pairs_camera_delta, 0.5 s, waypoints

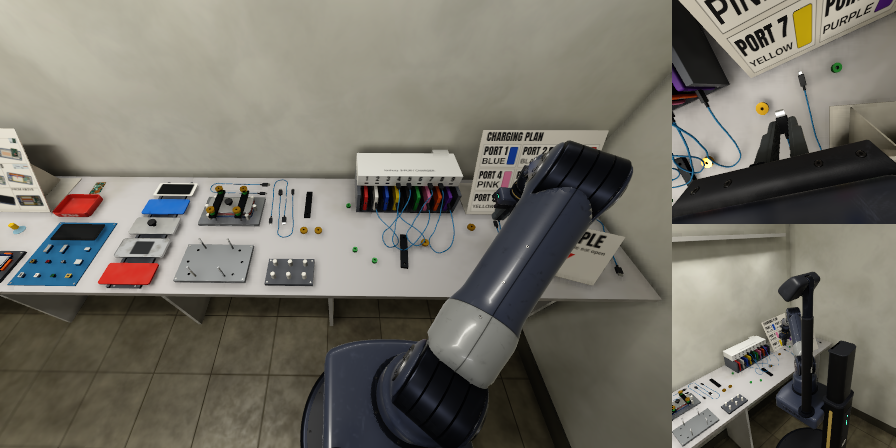R 533 -27 849, 3 48 88, 99 9 -8, 15. Base. Head 0 52. Camera 1541, 0 -61 -79

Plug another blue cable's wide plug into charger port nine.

position x=-10 y=-28 z=-184 rotation rx=+4.8 ry=-1.6 rz=-2.6 grip=-15 | base forward=+0 left=+0 turn_left=+0.0 | head pan=-0.2 tilt=-0.2
